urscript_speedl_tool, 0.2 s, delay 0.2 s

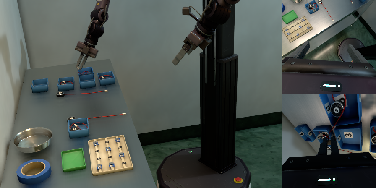R -371 705 1916, -49 83 -27, 87 47 -14, 9. L 117 477 1339, -54 79 30, 48 -1 88, 110. Base. Camera 792, -3 42 91, 100 7 0

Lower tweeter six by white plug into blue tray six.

speedl(in_tool([0.045, -0.056, -0.015, 0.05, 0.02, 1.21]), a=5) # right
rq_move(255) # right
speedl(in_tool([0.000, 0.000, 0.000, 0.00, 0.00, 0.00]), a=5) # left
rq_move(0) # left
set_base([0.000, 0.000, 0.00])
